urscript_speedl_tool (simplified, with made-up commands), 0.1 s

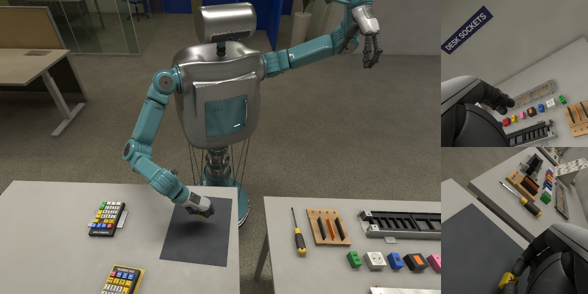R -70 775 462, 0 100 0, 99 0 -14, 4, tips 18 32 107, 18 59 108, 6 44 65. L 423 289 735, 0 100 0, -35 0 94, 96, tips 15 12 123, 21 -106 124, 4 -106 125. Base. Camera 819, 0 68 73, 100 0 0

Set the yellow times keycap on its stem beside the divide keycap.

right: speedl(in_tool([-0.075, -0.182, -0.020, 0.00, -0.01, 1.54]), a=5)
right: rq_move(255)
right: set_thumb([0.000, 0.000, 0.000])
right: set_index([0.000, 0.000, 0.000])
right: set_middle([0.000, 0.000, 0.000])
left: speedl(in_tool([0.000, 0.000, 0.000, 0.00, 0.00, 0.00]), a=5)
left: rq_move(0)
left: set_thumb([0.000, 0.000, 0.000])
left: set_index([0.000, 0.000, 0.000])
left: set_middle([0.000, 0.000, 0.000])
set_base([0.000, 0.000, 0.00])
